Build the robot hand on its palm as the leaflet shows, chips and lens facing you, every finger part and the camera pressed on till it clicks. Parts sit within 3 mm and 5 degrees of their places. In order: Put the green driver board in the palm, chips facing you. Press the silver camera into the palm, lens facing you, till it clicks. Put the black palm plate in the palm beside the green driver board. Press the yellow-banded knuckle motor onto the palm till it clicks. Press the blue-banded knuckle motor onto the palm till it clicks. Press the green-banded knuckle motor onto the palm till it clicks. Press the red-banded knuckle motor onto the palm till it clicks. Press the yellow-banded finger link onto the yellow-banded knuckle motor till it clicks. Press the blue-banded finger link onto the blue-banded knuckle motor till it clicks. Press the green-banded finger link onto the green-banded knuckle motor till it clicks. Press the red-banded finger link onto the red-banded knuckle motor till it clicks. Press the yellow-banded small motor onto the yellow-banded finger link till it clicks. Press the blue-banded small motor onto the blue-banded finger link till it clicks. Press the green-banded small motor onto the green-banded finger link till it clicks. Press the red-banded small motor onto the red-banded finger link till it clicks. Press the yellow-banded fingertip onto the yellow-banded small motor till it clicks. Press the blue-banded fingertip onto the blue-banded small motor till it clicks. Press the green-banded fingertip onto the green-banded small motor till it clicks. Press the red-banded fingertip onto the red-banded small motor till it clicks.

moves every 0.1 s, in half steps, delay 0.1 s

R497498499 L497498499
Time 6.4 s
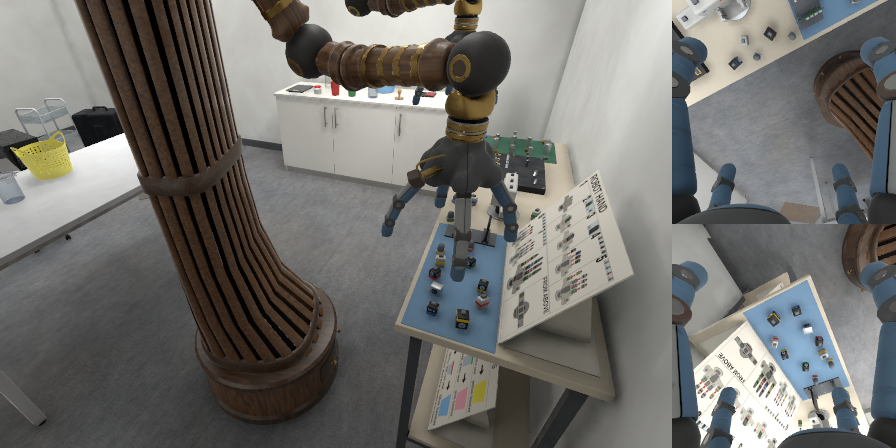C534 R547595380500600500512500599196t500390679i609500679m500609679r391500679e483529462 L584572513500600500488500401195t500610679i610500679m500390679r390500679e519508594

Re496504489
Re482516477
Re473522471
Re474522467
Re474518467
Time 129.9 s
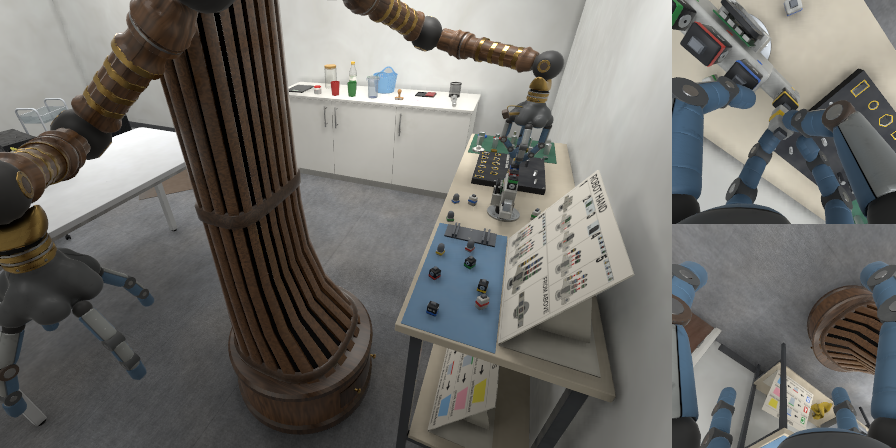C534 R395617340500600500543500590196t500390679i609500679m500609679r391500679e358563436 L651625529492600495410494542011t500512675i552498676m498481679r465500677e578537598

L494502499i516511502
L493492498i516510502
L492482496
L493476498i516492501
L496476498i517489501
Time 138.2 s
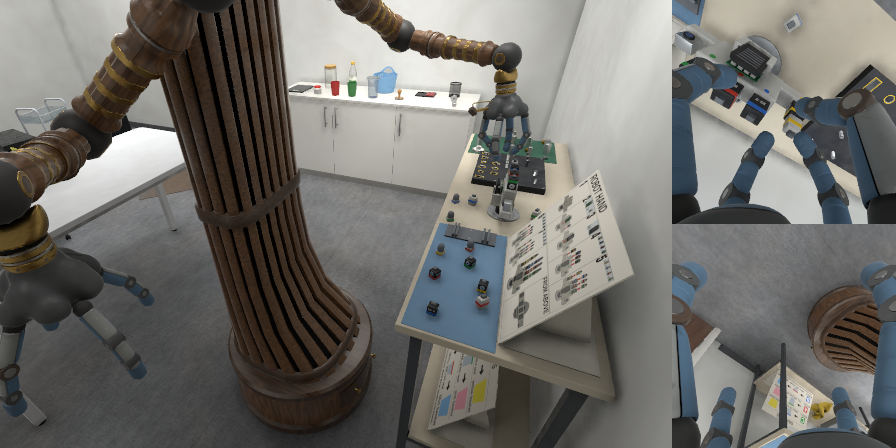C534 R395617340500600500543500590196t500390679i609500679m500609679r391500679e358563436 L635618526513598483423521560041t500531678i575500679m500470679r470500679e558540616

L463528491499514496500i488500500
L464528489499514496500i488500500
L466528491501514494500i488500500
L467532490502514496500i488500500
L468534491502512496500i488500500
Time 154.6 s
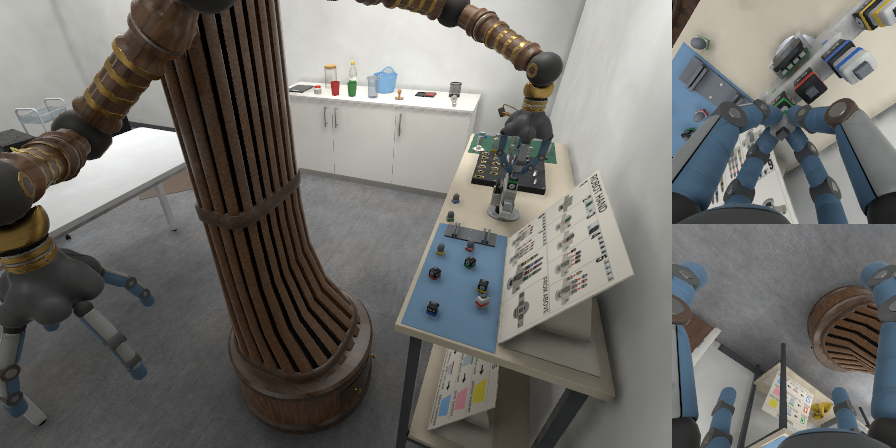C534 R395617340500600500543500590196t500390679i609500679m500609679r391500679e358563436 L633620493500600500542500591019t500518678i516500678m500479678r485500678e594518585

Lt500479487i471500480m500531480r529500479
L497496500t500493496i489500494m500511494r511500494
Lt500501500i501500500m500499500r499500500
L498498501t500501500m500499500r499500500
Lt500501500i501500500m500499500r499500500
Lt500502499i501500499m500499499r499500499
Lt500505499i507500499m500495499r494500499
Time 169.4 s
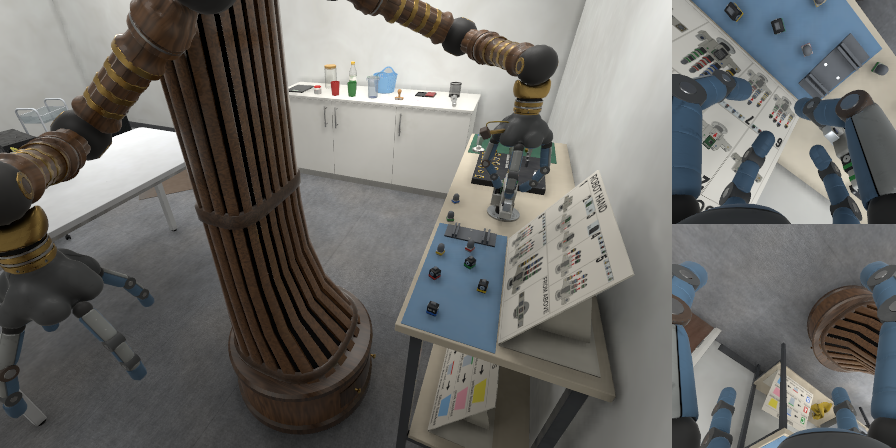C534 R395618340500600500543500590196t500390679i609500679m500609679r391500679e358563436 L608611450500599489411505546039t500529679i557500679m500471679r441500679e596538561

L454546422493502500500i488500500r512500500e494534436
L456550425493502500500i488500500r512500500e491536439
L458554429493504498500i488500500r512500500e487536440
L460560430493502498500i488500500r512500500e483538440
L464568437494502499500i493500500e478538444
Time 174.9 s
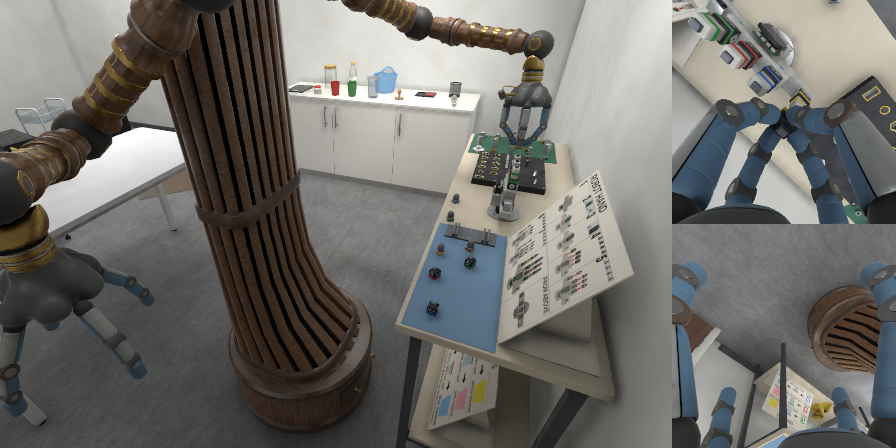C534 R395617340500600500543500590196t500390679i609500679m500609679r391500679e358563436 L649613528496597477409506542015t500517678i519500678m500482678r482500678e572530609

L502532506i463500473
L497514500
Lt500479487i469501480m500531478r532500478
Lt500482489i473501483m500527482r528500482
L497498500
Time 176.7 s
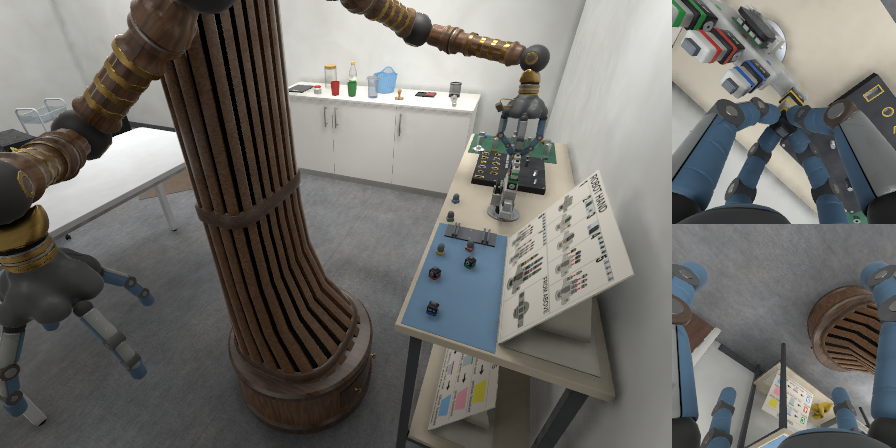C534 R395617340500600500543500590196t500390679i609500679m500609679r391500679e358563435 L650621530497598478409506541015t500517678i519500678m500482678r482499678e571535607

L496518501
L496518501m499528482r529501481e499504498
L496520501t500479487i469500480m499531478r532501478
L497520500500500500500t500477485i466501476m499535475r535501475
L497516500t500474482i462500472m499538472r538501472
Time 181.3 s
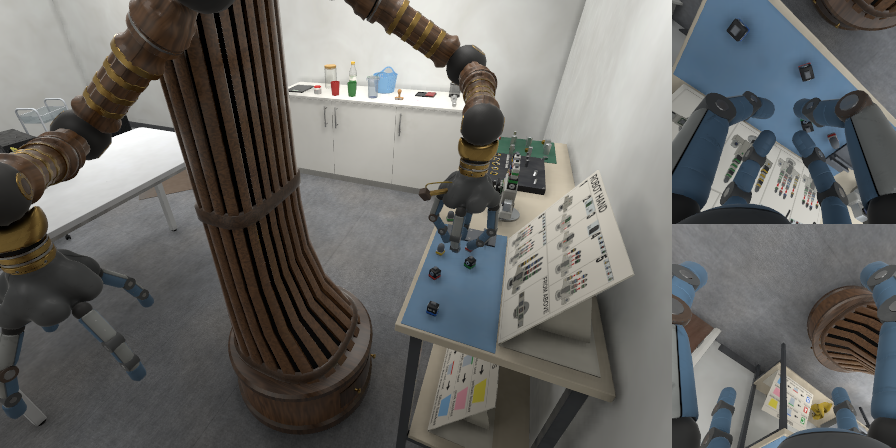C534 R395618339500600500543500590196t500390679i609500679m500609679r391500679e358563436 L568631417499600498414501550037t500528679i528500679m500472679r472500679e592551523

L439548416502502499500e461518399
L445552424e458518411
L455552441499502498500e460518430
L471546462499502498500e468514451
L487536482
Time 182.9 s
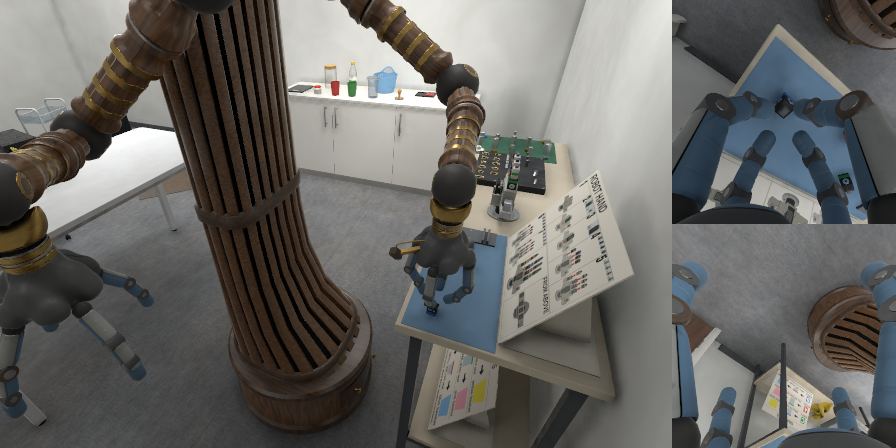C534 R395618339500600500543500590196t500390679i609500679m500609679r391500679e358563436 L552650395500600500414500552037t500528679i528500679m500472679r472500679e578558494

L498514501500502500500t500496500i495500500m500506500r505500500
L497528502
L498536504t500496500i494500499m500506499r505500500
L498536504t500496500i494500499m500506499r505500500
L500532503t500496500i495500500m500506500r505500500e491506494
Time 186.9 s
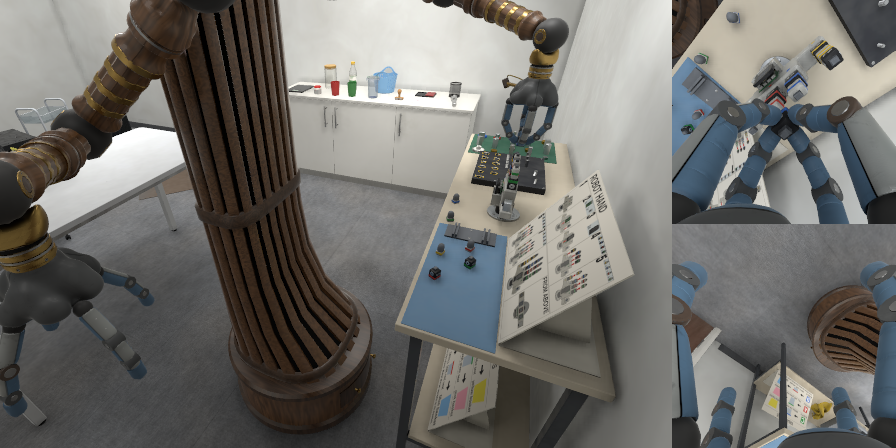C534 R395617340500600500543500590196t500390679i609500679m500609679r391500679e358563436 L641603511499600500539500592017t500520678i517500678m500483678r482500678e590504596

L511524514502506499500
L500514503
hold
hold
hold
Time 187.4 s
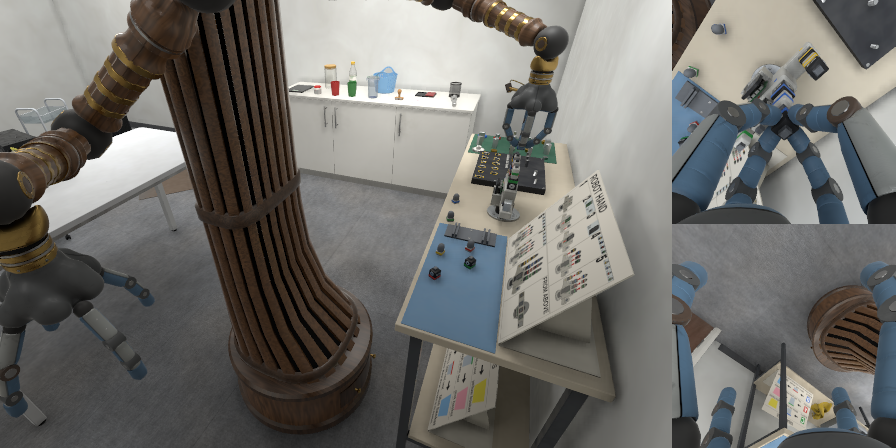C534 R395617340500600500543500590196t500390679i609500679m500609679r391500679e358563436 L643607514499600500543500590017t500520678i517500678m500483678r482500678e589506597

Lm499538472
hold
L499498498
L498498497
hold
hold
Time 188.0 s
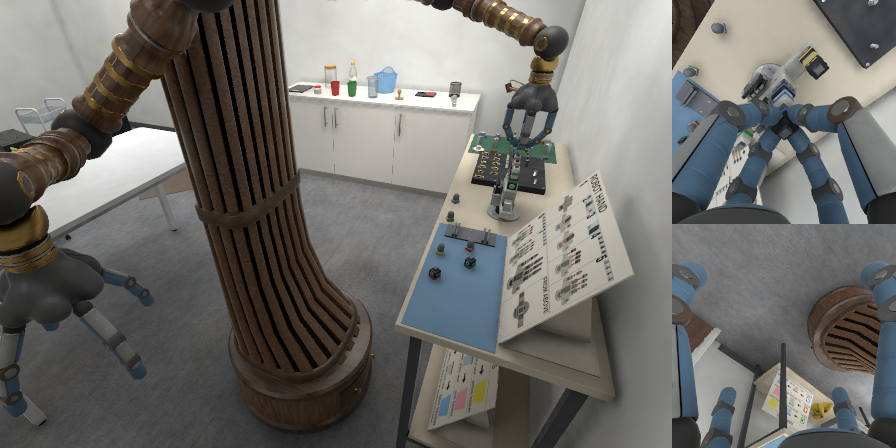C534 R395617340500600500543500590196t500390679i609500679m500609679r391500679e358563436 L643607514500600500543500590017t500520678i517500678m500483678r482500678e589506597

hold
L494508502
L491518502
L494520502
L498518501
L497518500
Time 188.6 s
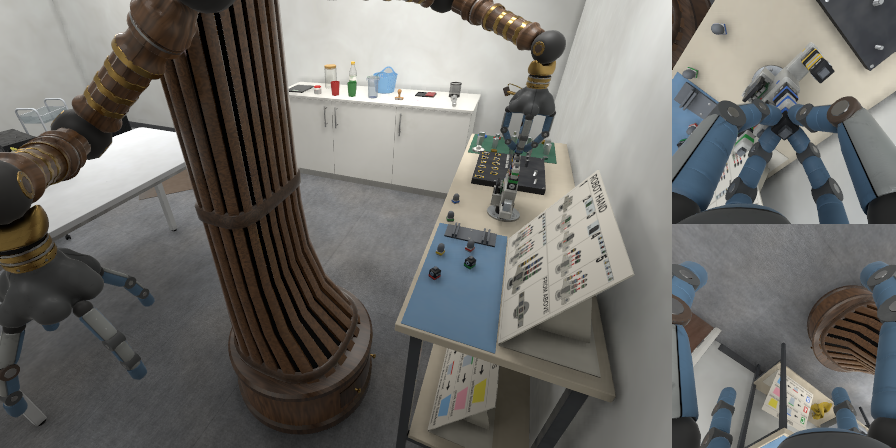C534 R395617340500600500543500590196t500390679i609500679m500609679r391500679e358563436 L642610514499600500543500590017t500520678i517500678m500483678r482500678e589508597

L497518500
L497518500
L497522502
Lm500538471
L497518502500500500500
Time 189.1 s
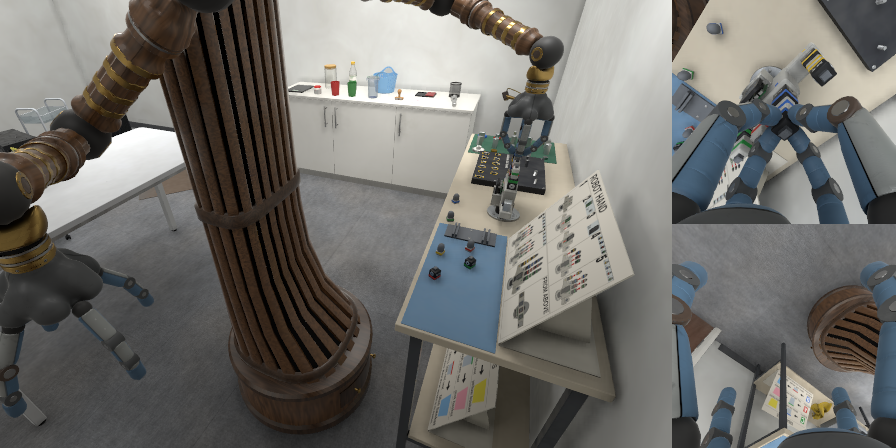C534 R395618340500600500543500590196t500390679i609500679m500609679r391500679e358563436 L642613514500600500543500590017t500519677i517500677m500483678r482500677e589511596

L497506502e502498499
L496496501e501490502
L496494501
hold
L496494501
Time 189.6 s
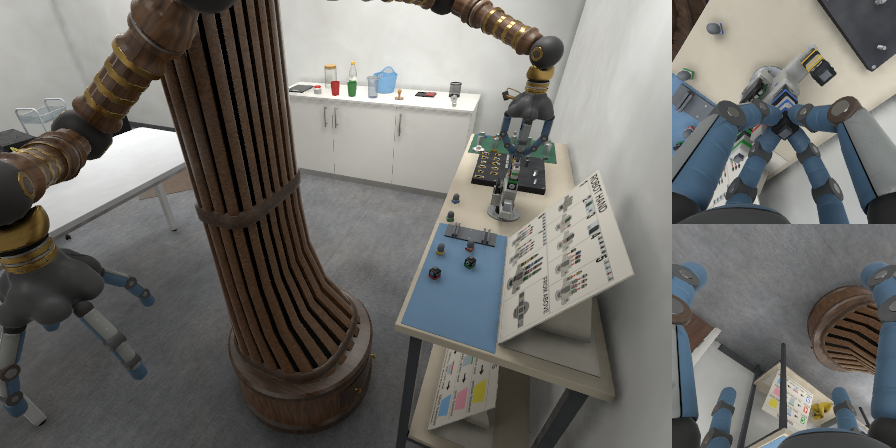C534 R395617340500600500543500590196t500390679i609500679m500609679r391500679e358563436 L643613514500600500543500590017t500520678i517500678m500483678r482500678e589509596

hold
Lt500480488i471500481m500530480r529500481
Lt500493496i489500494m500511494r511500494
L497496500t500501500i501500500m500499500r499500500
Lt500501500
Lt500501499i501500499m500499499r499500499
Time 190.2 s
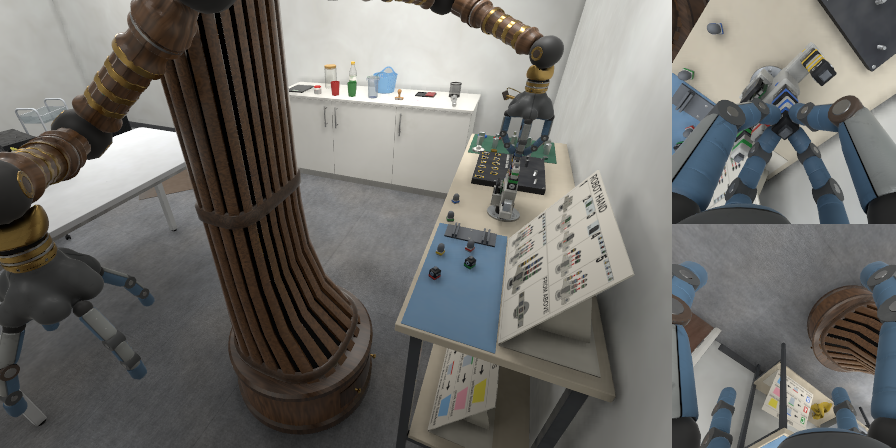C534 R395617340500600500543500590196t500390679i609500679m500609679r391500679e358563436 L642613514500600500543500590020t500521678i518500678m500482679r481500678e589509597

Lt500502499i502500499m500499499r499500499
Lm500498499r499500499
L498496501t500502500i503500500m500498500r498500500
L497480500t500504501i507500501m500493501r494500501
L495462496m500493501
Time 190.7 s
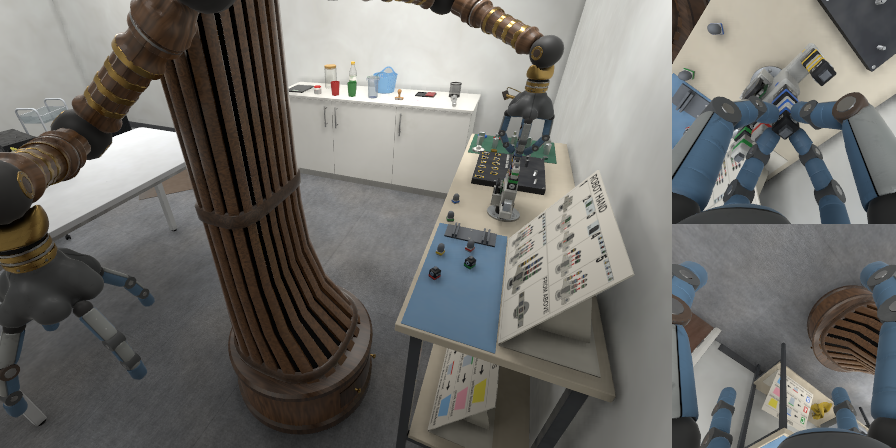C534 R395617340500600500543500590196t500390679i609500679m500609679r391500679e358563436 L642612514500600500543500590026t500524677i521500677m500479678r478500678e589509597

L484446482500504500500i505500501
L471442465500508500500i503500501e510466493
L453464435500514500500r499500500e521478471
L438494414500516500500r499500500e527498457
L432518406500518500500t500501500
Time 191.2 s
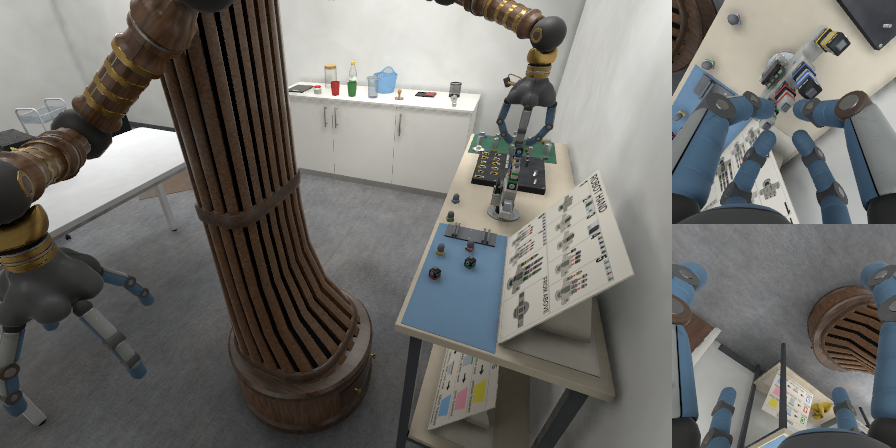C534 R395617340500600500543500590196t500390679i609500679m500609679r391500679e358563436 L634601503501600500550500587035t500527678i528500679m500472679r473500679e591503595

L433532408500518500500
L434542410500518500500e529532433
L435548411500518500500e529532425
L438550414498516501500e523540425
L437554417498516501500e518548424
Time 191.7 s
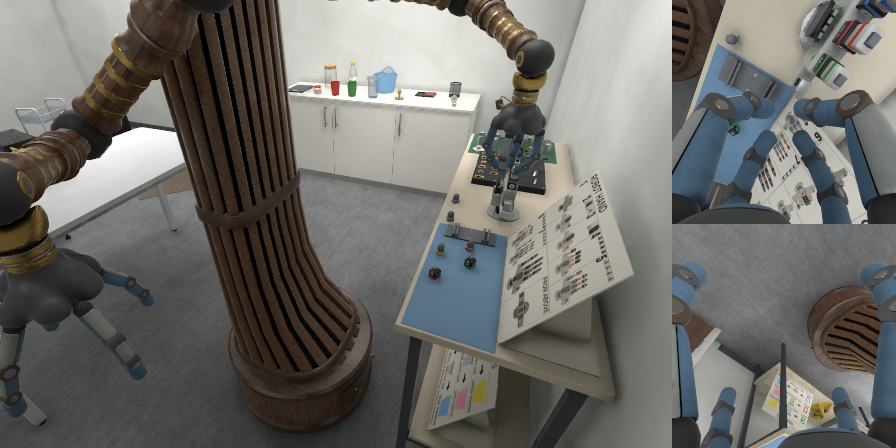C534 R395617340500600500543500590196t500390679i609500679m500609679r391500679e358563436 L617612477500600501564499577036t500528678i528500679m500472679r472500679e599510577

L438558419500516500500e515546421
L440560417499516498500e511546419
L441562419497516500500e506548418
L441564422497516500500e502546416
L442566423499516498500
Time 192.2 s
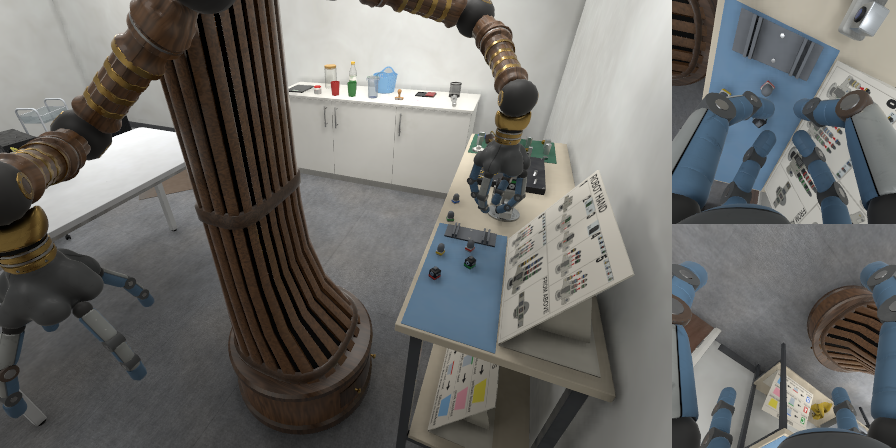C534 R395618340500600500543500590196t500390679i609500679m500609679r391500679e358563436 L602627456500600500574500568036t500528678i528500679m500472679r472500679e603523554

L446570428499514498500
L454566439497512500500
L466556455497510500500
L481542474
L490530490
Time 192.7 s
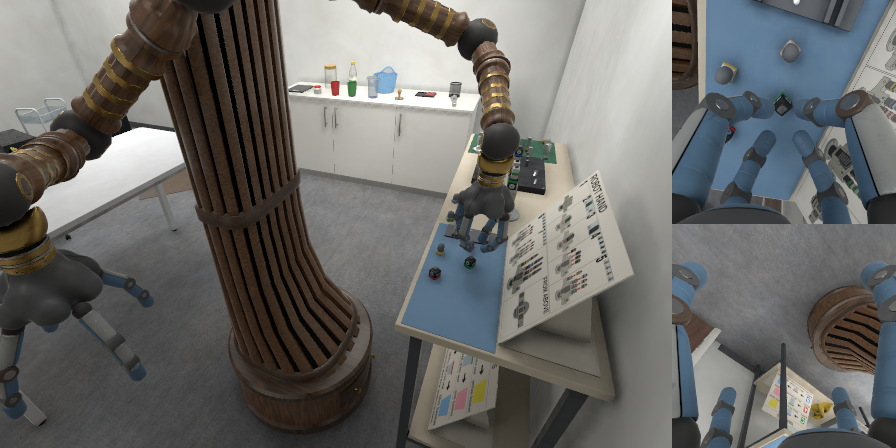C534 R395618339500600500543500590196t500390679i609500679m500609679r391500679e358563436 L589646438500600500582500558036t500528678i528500679m500472679r472500679e600536533

L497514500
hold
L500498503
hold
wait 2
L501498504
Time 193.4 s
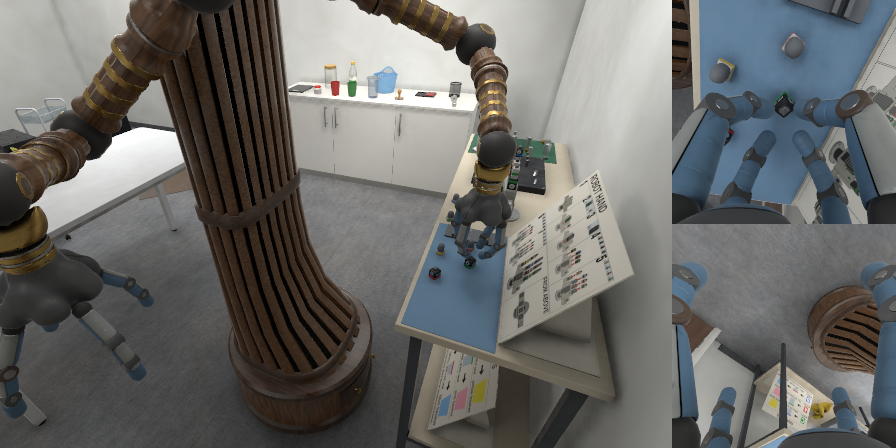C534 R395618339500600500543500590196t500390679i609500679m500609679r391500679e358563436 L587650436500600500582500557036t500528678i528500679m500472679r472500679e599539531

hold
L499498506
hold
hold
hold
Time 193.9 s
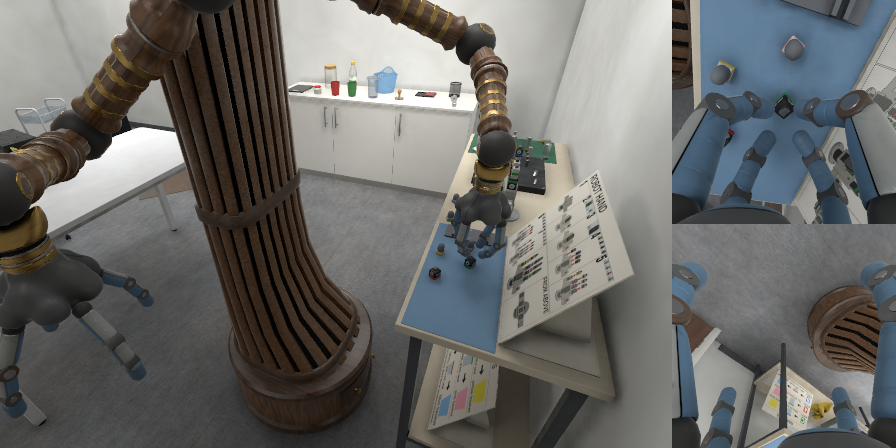C534 R395618339500600500543500590196t500390679i609500679m500609679r391500679e358563436 L588650437500600500582500557036t500528678i528500679m500472679r472500679e599538532

L500514500500502500500t500496500i495500500m500505500r505500500
L500530500e495510484
L498536501t500496501i495500500r505500500
L501536502500500500500t500496501i494500500m500505500r505500500
L498532501t500496500i495500500m500505500r505500500
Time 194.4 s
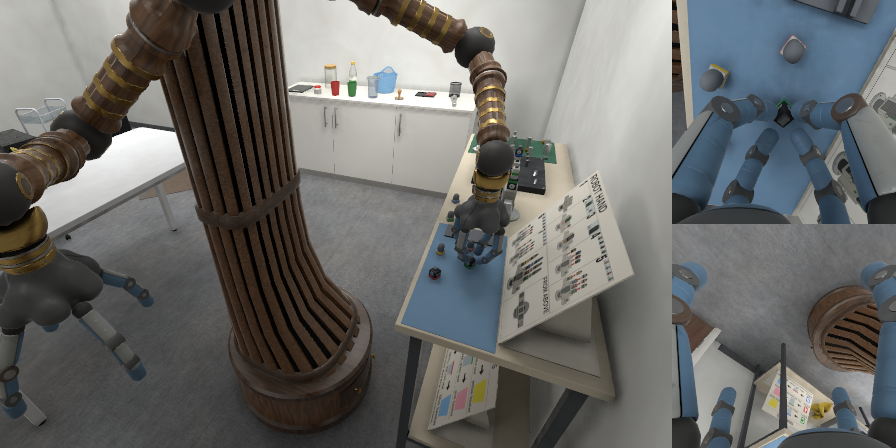C534 R395618339500600500543500590196t500390679i609500679m500609679r391500679e358563436 L588656436500600500582500557028t500524679i523500679m500477679r477500679e598540530

L498524501t500494500i494500500m500505500r506500500
L500512503t500494500i494500500m500505500r506500500
Lt500499499i497500499m500502499r502500499
Lt500490493i482500489m501518490r517500490
Lt500479486i468500477m501532478r531500478
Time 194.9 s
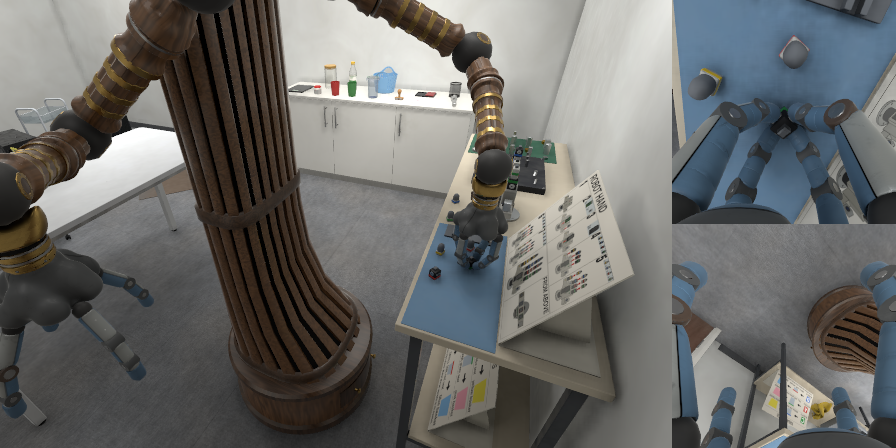C534 R395618340500600500543500590196t500390679i609500679m500609679r391500679e358563436 L588661436500600500582500557021t500520680i519500680m499480680r481500680e596543529

Lt500472481i460500469m501540470r539500470
Li461500470
L498490504t500474482
L500476503t500474483
L508458511500496500500
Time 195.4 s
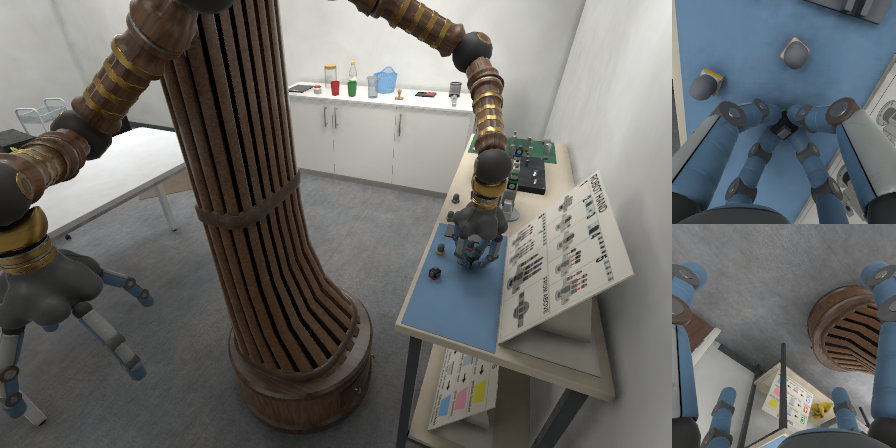C534 R395618339500600500543500590196t500390679i609500679m500609679r391500679e358563436 L588660436500600500583500556017t500519678i517500679m500482678r483500678e597543529

L519442526500492500500
L533432543500490500500e520456550
L542428556500486500500e519452561
L548428564500484500500e515454569
L550430565501484502500e510454570
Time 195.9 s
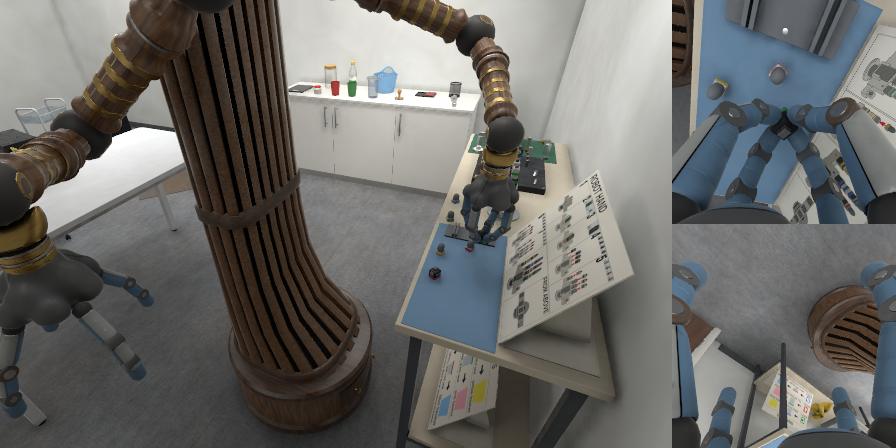C534 R395618339500600500543500590196t500390679i609500679m500609679r391500679e358563436 L596643446501600500577499564017t500518678i517500679m500482678r483500678e601534541

L551432567501482502500e506454571
L554432567501482502500e502456569
L554434567501482502500e498460570
L555436569500482500500e495456566
L553438570500482500500e493456563
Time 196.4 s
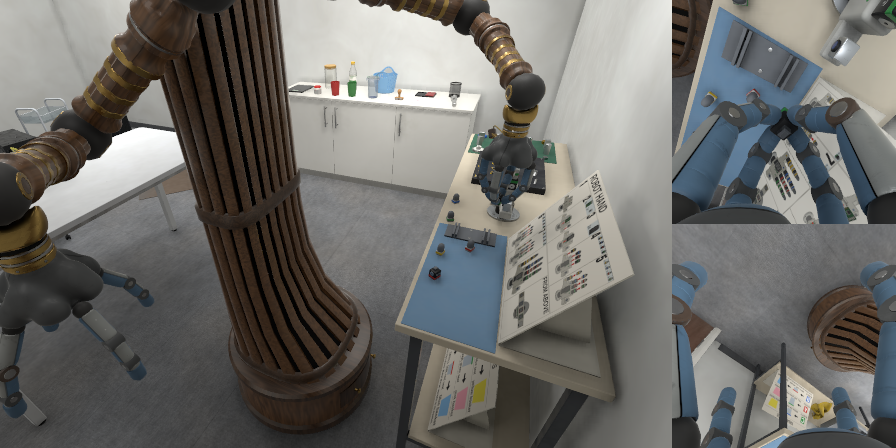C534 R395618340500600500543500590196t500390679i609500679m500609679r391500679e358563436 L611624464500600500565500576017t500518678i517500679m500482678r483500678e602522561

L554440572501482502500e490460560
L554442572501482502500e488462557
L557444572500480500500e485460556
L554452567500482500500
L547466562501484502500
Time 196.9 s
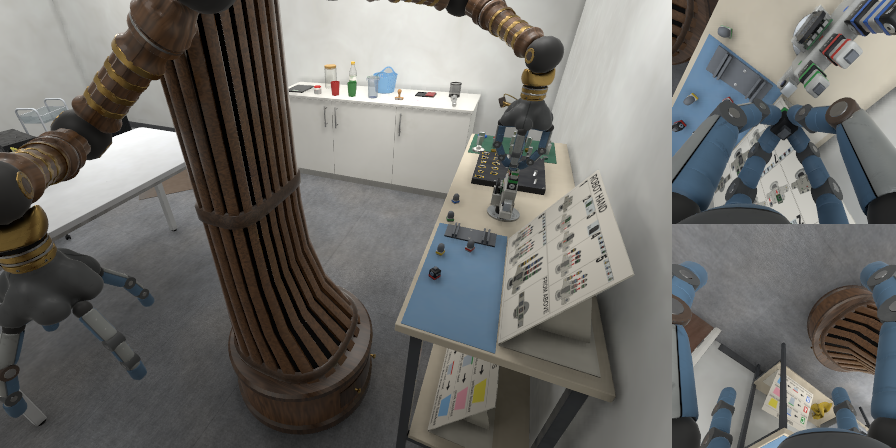C534 R395617340500600500543500590196t500390679i609500679m500609679r391500679e358563436 L626608484500600499550500587017t500518678i517500679m500482678r483500678e598510579

L534486545500488500500
L518504524502494499500t500475483r537499472
L506512511
hold
hold
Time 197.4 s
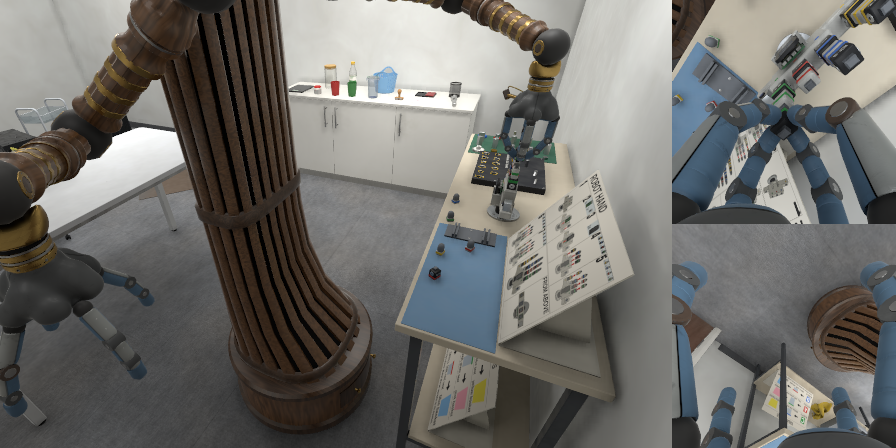C534 R395617340500600500543500590196t500390679i609500679m500609679r391500679e358563436 L633607493500600500543500590017t500518678i517500679m500482678r483500678e596508585

L497498500
hold
hold
L498498501500498500500
L499498498
hold
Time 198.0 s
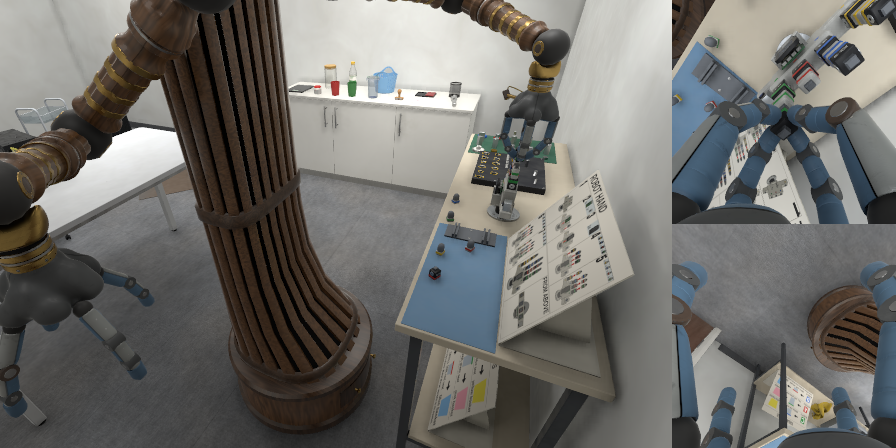C534 R395617340500600500543500590196t500390679i609500679m500609679r391500679e358563436 L633607493500600500543500590017t500518678i517500679m500482678r483500678e596508585

L497500500
hold
hold
L497508502498502501500
L496518505497504502500
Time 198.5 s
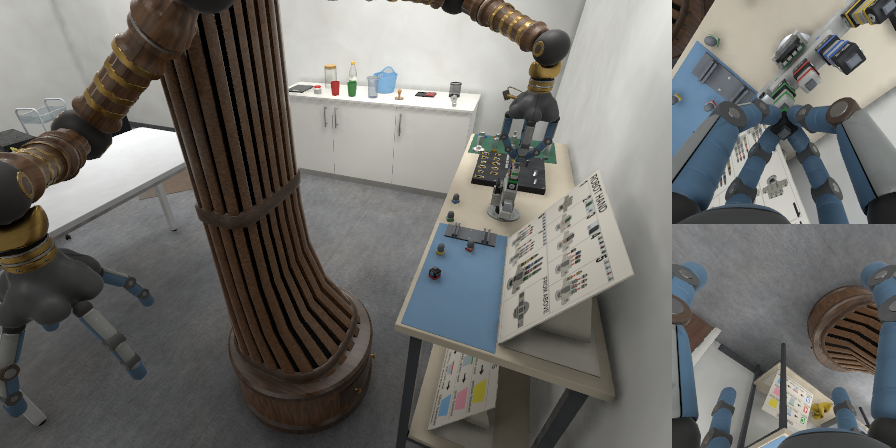C534 R395617340500600500543500590196t500390679i609500679m500609679r391500679e358563436 L633607492500600500543500590017t500518678i517500679m500482678r483500678e596509585

L496520505
L497516502
L497516500
L497518500t500475484i461499470m501539470e502504493
L498520501
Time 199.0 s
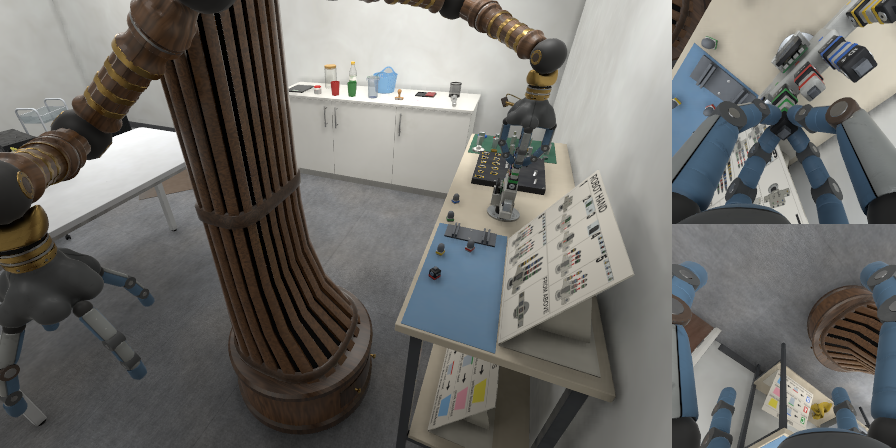C534 R395617340500600500543500590196t500390679i609500679m500609679r391500679e358563436 L633613493499600499544501590017t500518678i517500678m500482678r483500678e595512585

L497520502
L497522502t500474483i462500471m500538472r538500472
L497518502500500500500
L497506502
L497496502
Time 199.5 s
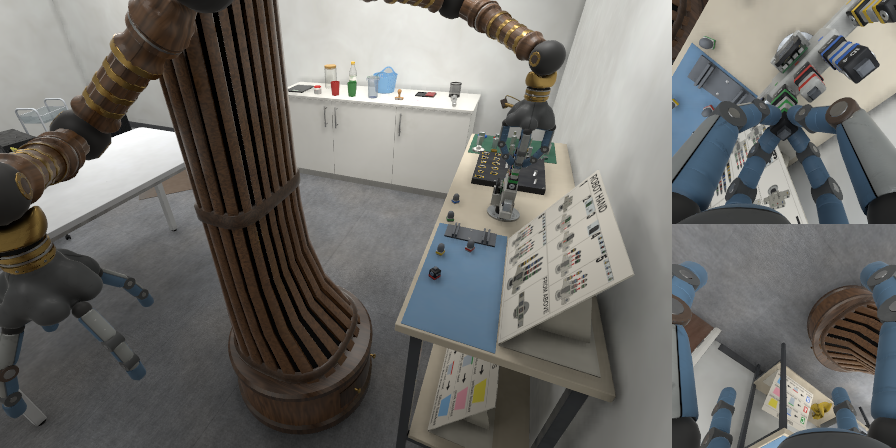C534 R395618340500600500543500590196t500390679i609500679m500609679r391500679e358563436 L633613493500600499544501590017t500518678i517500678m499482678r483500678e595512585

L497494502
Lt500476485i465500474m501536474r535500474
Lt500482489i472500481m501528481r528500481
Lt500479487i469500478m501532478r531500478
Lt500483490i474500483m501526483r526500483
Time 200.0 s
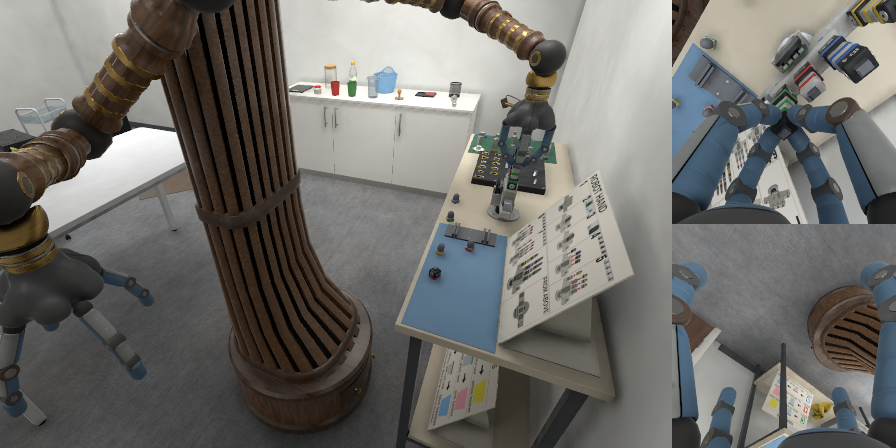C534 R395617340500600500543500590196t500390679i609500679m500609679r391500679e358563436 L633613493499600499544501590017t500519678i517500678m499482678r482500678e595512585

Lt500494497i491500495m500510495r510500495
L497496500t500501500i501500500m500499500r499500500
Lt500501500
Lt500501499i501500499m500499499r499500499
Lt500502499i501500499m500499499r499500499
Lt500503499i503500499m500497499r497500499
L498498501t500503500i503500500m500497500
L498492501t500505500i507500500m500494500r494500500
L498476501t500504501i506500501
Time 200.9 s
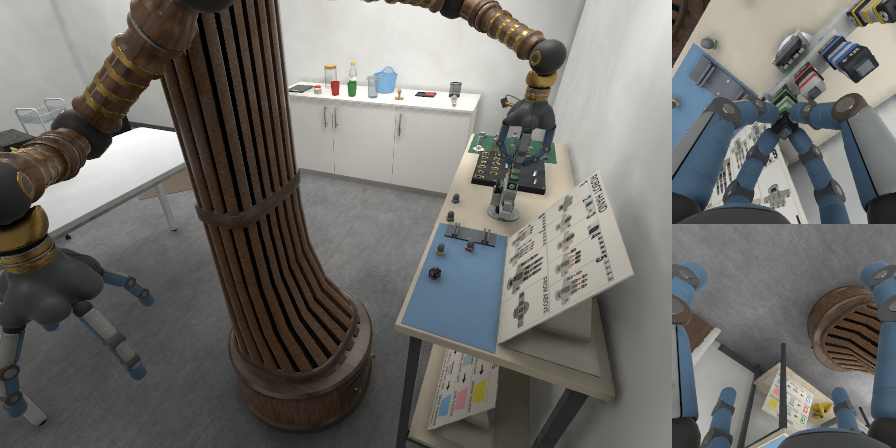C534 R395617340500600500543500590196t500390679i609500679m500609679r391500679e358563436 L633613493499600499544501590026t500523678i521500678m499478678r478500678e595512585

L487462492500496500500i505500501m501496501r496500501
L469458476500488500500
L452468456500480500500e513486480
L433490441500472500500r499500500
L424506432501470502500
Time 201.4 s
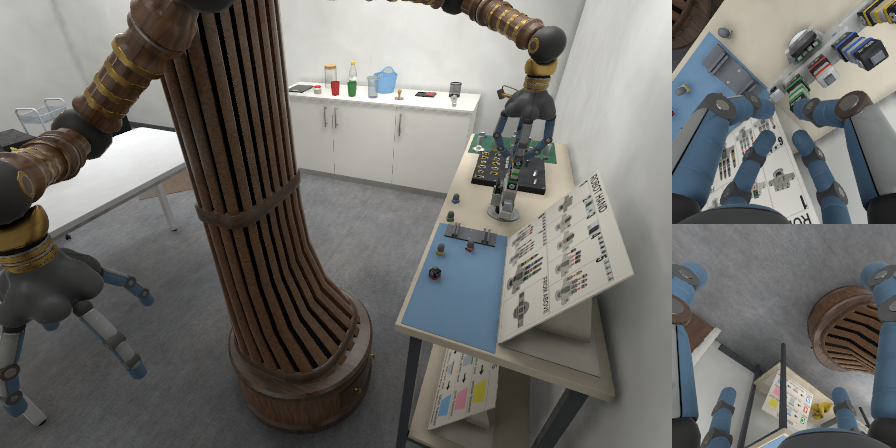C534 R395617340500600500543500590196t500390679i609500679m500609679r391500679e358563436 L627604487500600499536501593036t500528679i528500679m500472679r473500679e596508584

L422518431501470502500
L424524432500468500500e515534446
L422528434500468500500e514536442
L425532434500470500500e510544440
L426536436500470500500e506550438
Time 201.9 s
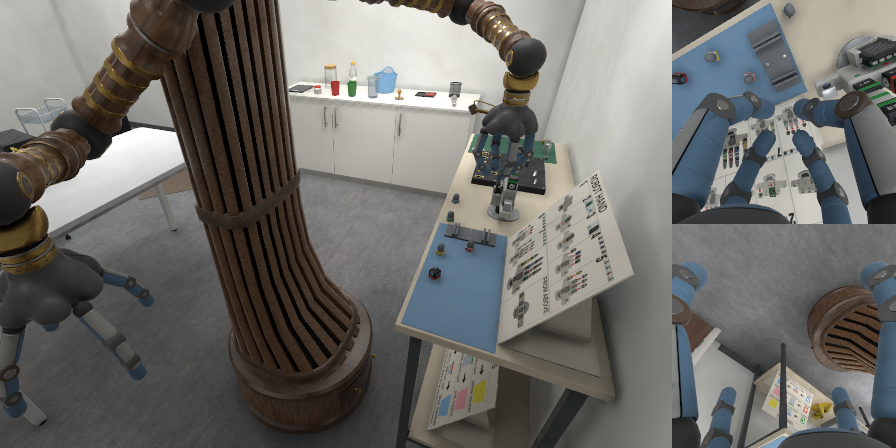C534 R395617340500600500543500590196t500390679i609500679m500609679r391500679e358563436 L608609470500600499509501600036t500528679i528500679m500472679r472500679e601517570

L426536436500470500500e502552436
L426540436499470498500e498554434
L427544437499472498500e494556432
L429546439498472501500e488558431
L430548440498472501500e484558432
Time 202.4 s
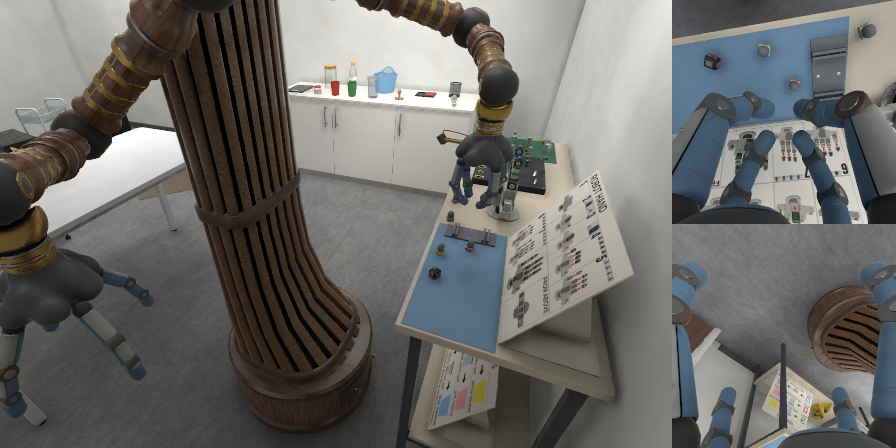C534 R395618340500600500543500590196t500390679i609500679m500609679r391500679e358563436 L586621450500600500478500597036t500528679i528500679m500472679r472500679e601531551

L433552441499472498500e478560431
L434556442499472498500e474560432
L435562444499474498500e469560436
L442564453497478500500e465556444
L456562465497482500500
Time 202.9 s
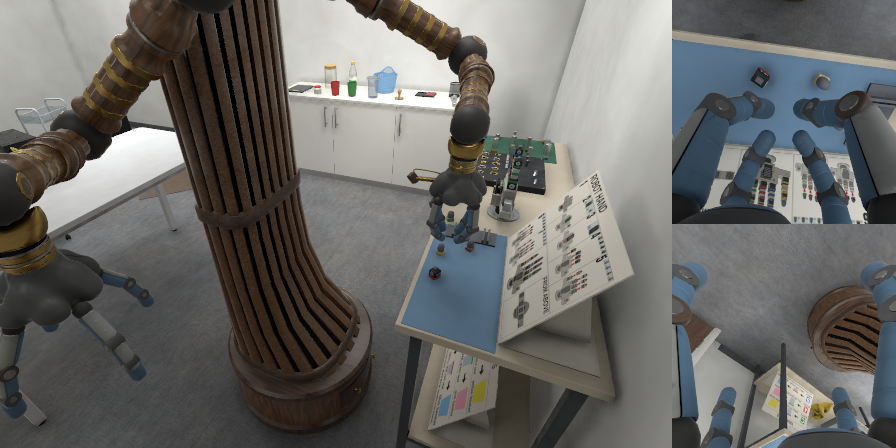C534 R395618339500600500543500590196t500390679i609500679m500609679r391500679e358563436 L569634434500600500454500589036t500528679i528500679m500472679r472500679e594548531

L473554478497488500500
L487540490
L497522500
L500508503
hold
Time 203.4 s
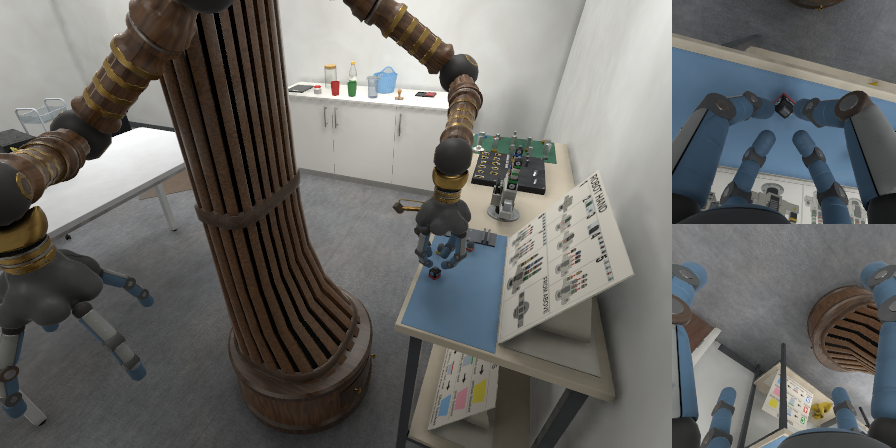C534 R395618339500600500543500590196t500390679i609500679m500609679r391500679e358563436 L560649427500600500444500583036t500528679i528500679m500472679r472500679e588557525

L498498501500500500500
L500498503
L500506503t500496500i495500500m500505500r505500500
L502520503
L502532503t500496500i495500500m500506500r505500500
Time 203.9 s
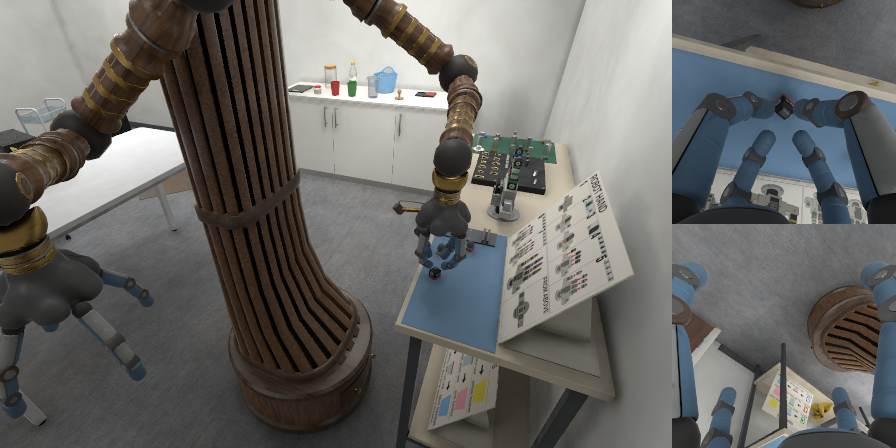C534 R395618339500600500543500590196t500390679i609500679m500609679r391500679e358563436 L560650427500600500444500583035t500527679i527500679m500473679r473500679e587557525

L501536502t500495500i494500500m500506500r505500500e494508492
L500534503i494500500m500506500r505500500
L500528503t500495500i494500499m500506499r505500500
L500520503500500500500t500495500i499500499m500504499r501500500
Lt500497498i493500496m500507496r507500496
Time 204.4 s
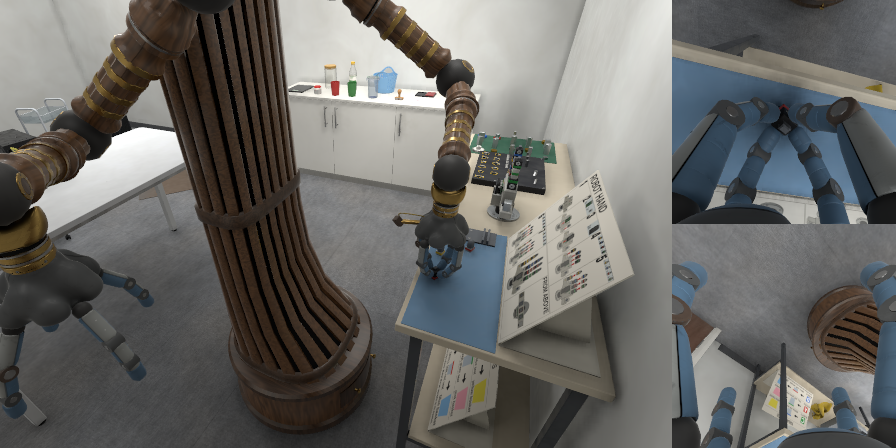C534 R395618339500600500543500590196t500390679i609500679m500609679r391500679e358563436 L561659427500600500444500583020t500520679i520500680m500480680r479500679e585560524

Lt500487491i477500487m500522487r523500486
Lt500477484i464500475m500535475r535500475
Lt500473482i460500471m500539471r539500471
hold
hold
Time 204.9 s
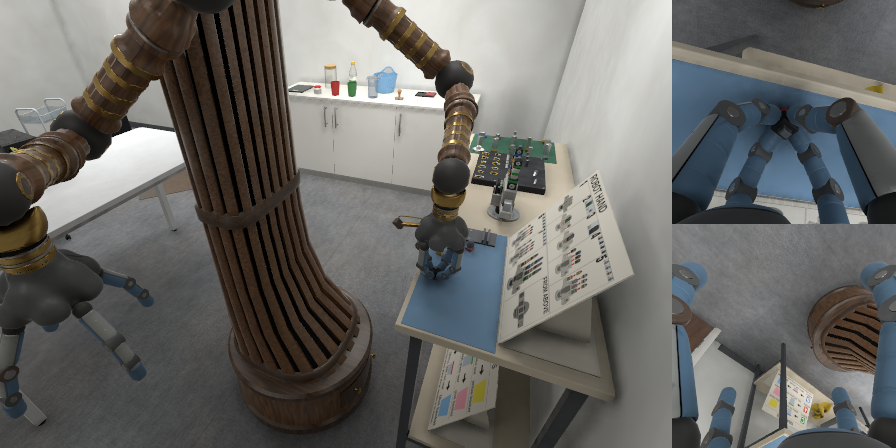C534 R395618339500600500543500590196t500390679i609500679m500609679r391500679e358563436 L561661427500600500444500583015t500518678i518500678m500483678r481500678e585561523

L498498504t500475483
hold
hold
L500482503
L504462505
L516442518500496500500
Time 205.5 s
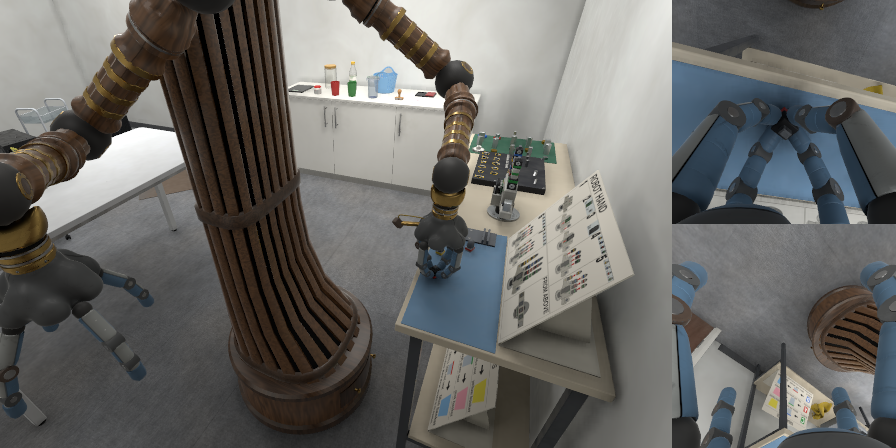C534 R395618339500600500543500590196t500390679i609500679m500609679r391500679e358563436 L561659427500600500444500583015t500518678i518500678m500483678r481500678e585560524

L530428533500494500500e528466537
L546420548500490500500e531458554
L559420561500488500500e529458568
L565424569501486502500e525458576
L567428572501486502500e518458577
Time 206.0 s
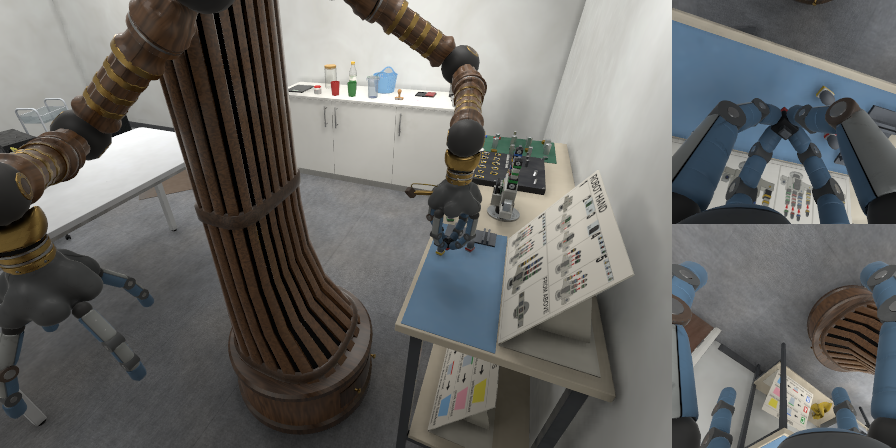C534 R395618339500600500543500590196t500390679i609500679m500609679r391500679e358563436 L571640437501600499438501579015t500518677i518500678m500483678r481500678e592551537

L571430574503486500500e514458578
L571434574503486500500e510458576
L574436574501484502500e505458576
L575438576500484500500e501456577
L574442577500486500500e497458572
